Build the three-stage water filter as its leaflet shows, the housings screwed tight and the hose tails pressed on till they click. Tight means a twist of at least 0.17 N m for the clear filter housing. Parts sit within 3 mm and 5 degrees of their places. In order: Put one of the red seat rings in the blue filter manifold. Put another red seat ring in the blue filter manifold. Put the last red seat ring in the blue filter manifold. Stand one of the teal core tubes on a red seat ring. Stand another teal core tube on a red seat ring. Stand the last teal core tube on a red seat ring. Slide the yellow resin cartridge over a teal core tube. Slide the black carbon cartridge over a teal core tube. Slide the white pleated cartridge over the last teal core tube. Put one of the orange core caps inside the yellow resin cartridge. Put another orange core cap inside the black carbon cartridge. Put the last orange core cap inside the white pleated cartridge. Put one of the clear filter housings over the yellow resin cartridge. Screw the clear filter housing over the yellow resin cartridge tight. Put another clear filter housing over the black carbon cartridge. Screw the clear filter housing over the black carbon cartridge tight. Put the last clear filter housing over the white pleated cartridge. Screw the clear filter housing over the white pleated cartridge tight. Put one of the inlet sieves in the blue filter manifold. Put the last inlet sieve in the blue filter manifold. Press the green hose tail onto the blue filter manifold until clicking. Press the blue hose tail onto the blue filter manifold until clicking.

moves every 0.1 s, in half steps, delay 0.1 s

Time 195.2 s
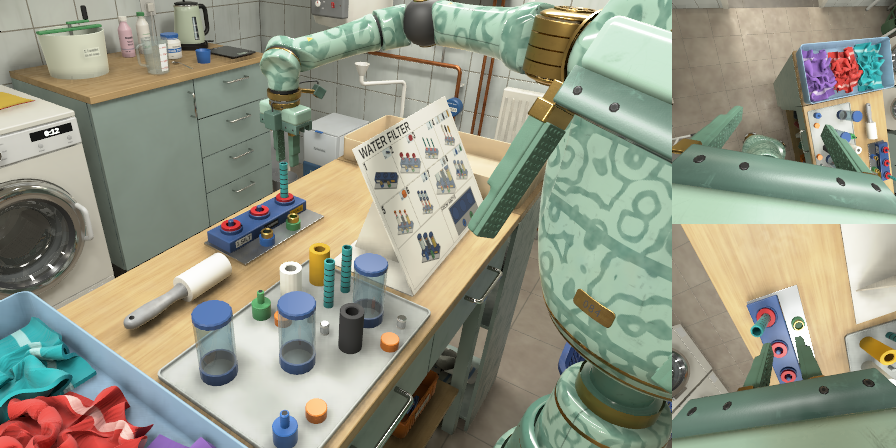C531 R478616495501600503574501433032e546543506 L529548301459591490450487585110e606512261

R535508392504498494500
R535506392504498494500
R533506394504500494500
R533506392506500494500e459496472
R533506392506498494500e452494464
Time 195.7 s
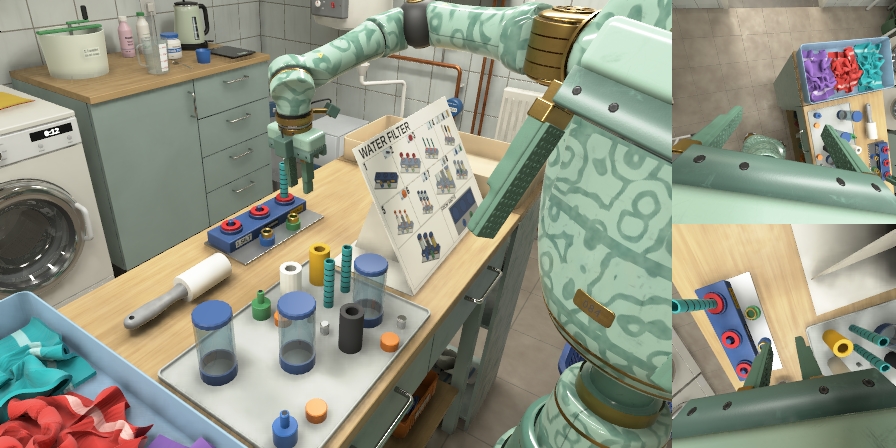C531 R488618465507599509575500434032e539543502 L529548301459591490450487585110e606511261

R533506392504498496500e448498456
R535508394504498494500e446500450
R535506394504498494500
R534504398506498496500
R530504405504500496500
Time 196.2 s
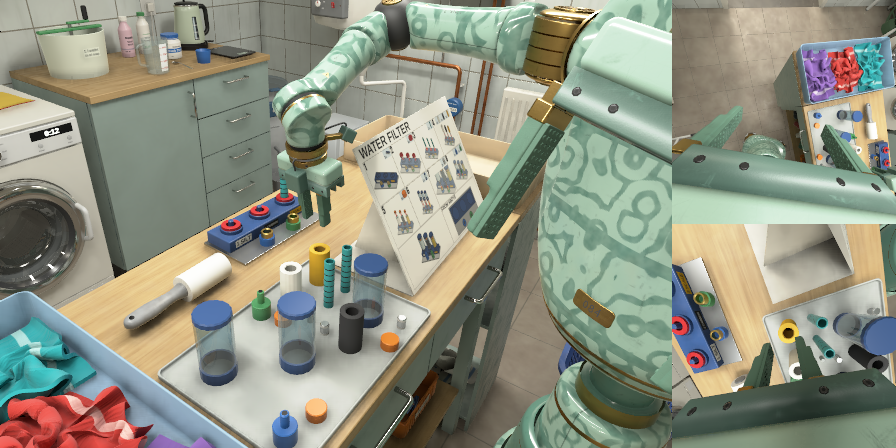C531 R496620440511598513576500435032e525543488 L529548301459591490450487585110e606512261

R525504425502500496500
R516502451502500498500
R509502478
hold
hold
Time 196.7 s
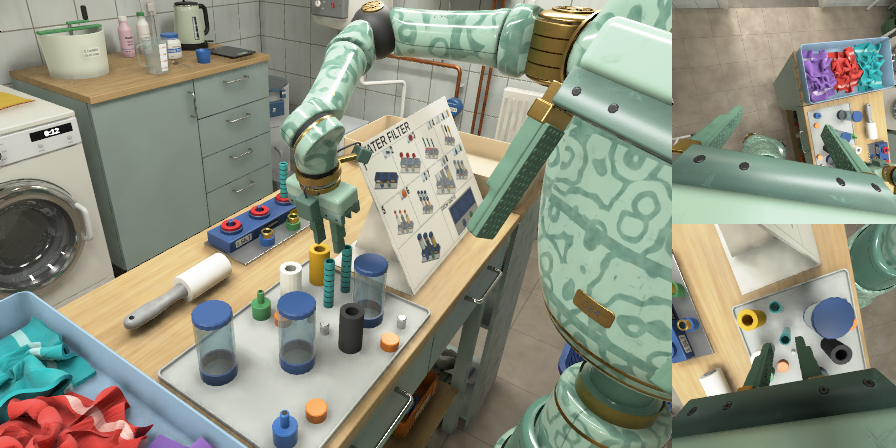C531 R501621425513598516576501435032e519544480 L529548301459591490450487585110e606512261

hold
hold
hold
R500516500
R500534500
R500552502
